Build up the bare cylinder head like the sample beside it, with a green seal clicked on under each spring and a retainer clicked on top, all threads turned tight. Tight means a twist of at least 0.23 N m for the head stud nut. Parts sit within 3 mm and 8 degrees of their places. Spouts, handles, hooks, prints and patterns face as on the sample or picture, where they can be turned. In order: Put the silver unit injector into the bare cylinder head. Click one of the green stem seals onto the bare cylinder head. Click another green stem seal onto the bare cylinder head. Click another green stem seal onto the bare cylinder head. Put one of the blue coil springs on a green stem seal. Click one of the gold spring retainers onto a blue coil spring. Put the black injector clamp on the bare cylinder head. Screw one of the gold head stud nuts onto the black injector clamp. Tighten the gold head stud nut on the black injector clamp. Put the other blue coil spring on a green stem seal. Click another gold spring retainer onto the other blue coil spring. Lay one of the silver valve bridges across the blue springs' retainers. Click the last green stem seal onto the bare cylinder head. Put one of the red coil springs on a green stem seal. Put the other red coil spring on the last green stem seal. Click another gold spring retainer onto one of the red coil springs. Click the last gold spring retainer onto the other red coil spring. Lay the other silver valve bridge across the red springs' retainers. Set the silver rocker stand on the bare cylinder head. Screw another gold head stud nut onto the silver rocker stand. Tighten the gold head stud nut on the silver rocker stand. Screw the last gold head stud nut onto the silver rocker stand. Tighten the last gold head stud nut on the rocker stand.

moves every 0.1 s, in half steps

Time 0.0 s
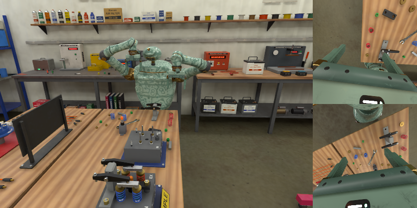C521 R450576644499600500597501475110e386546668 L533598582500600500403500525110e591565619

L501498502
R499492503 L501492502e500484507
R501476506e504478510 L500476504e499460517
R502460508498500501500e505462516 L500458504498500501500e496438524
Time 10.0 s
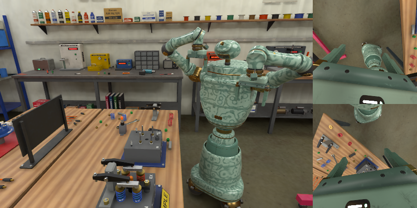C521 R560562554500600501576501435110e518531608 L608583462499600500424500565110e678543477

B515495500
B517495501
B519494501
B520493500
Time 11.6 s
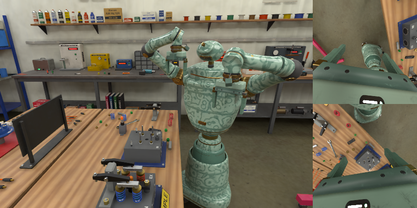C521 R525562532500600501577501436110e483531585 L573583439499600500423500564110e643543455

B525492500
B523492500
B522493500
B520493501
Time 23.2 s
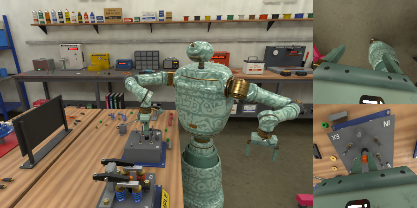C521 R482637485500600500492500400017e454576552 L630657455500600500408500539110e689604496

hold
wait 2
R498522501
R498526501
R498530501
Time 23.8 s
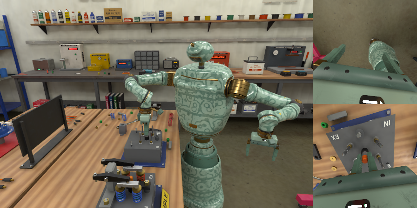C521 R482638485500600500492500400017e454577552 L630657455500600500408500539110e689604496

R497534502
hold
hold
hold
R498512501
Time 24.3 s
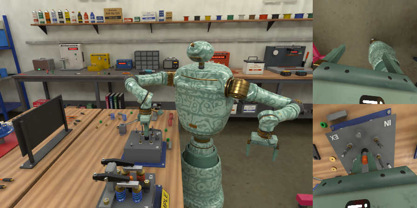C521 R482639485500600500492500400017e454577552 L630657455500600500408500539110e689604496

R498500501
R498498501
R498496501
hold
hold
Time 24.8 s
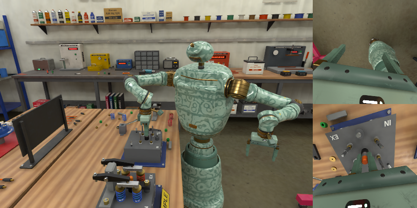C521 R482639485500600500492500400017e454577552 L630657455500600500408500539110e689604496

R498498501500500500510
R498498501500500500508
hold
hold
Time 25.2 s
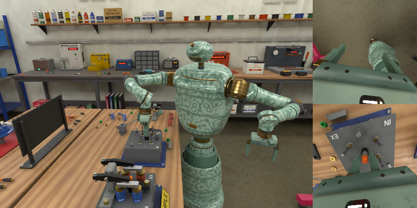C521 R481639486500600500492500400025e454577552 L630657455500600500408500539110e689604496

R501482502
R501450502
R503418505500492500500
R508402509500476500500
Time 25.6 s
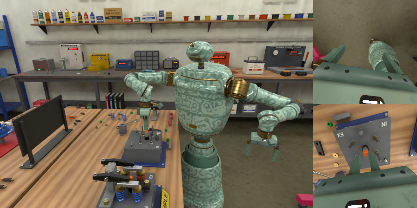C521 R482627486500600500496500400025e454571553 L630657455500600500408500539110e689604496

R525424525500460500504
R549472550500446500500e492486521
R562520567500436500503
R564550571500434500500
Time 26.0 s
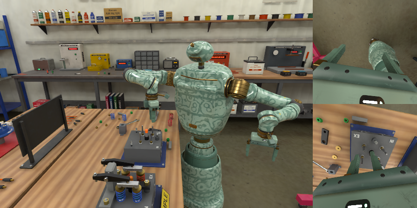C521 R492623496500600500535500406032e453566557 L630657455500600500408500539110e689604496

R561566568500432500500
R559574562500432500500
R554578558500434500505
R553582557500434500500
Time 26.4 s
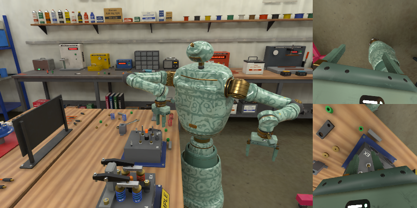C521 R504639509499600499575500434037e451573559 L630657455500600500408500539110e689604496

R549584554500436500503
R545586547500440500500
R537578538500456500500
R527562528502478499500
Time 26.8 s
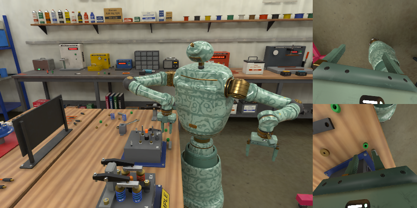C521 R512656518500600499594500466040e452581555 L630657455500600500408500539110e689604496

R515540517
R507526507500500500500
R501514502
R501508502
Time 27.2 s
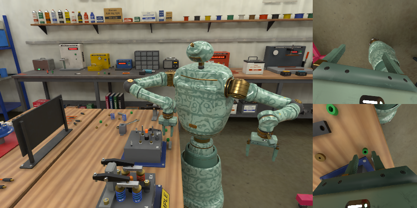C521 R514661520500600500594500467040e453585554 L630657455500600500408500539110e689604496

hold
hold
hold
R500520500500500500493
R500538500500500500489
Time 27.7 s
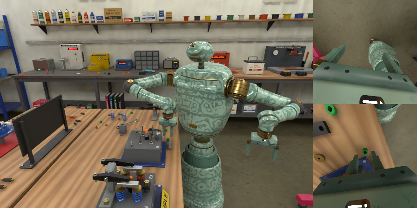C521 R514661520500600500594500466037e453586554 L630657455500600500408500539110e689604496

R501542502
R502534499
R503520501
hold
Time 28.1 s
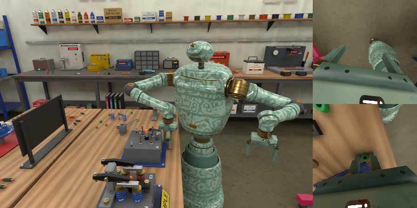C521 R514670520500600500594500467029e454591553 L630657455500600500408500539110e689604496

hold
R500498500500500500471
hold
R500500500
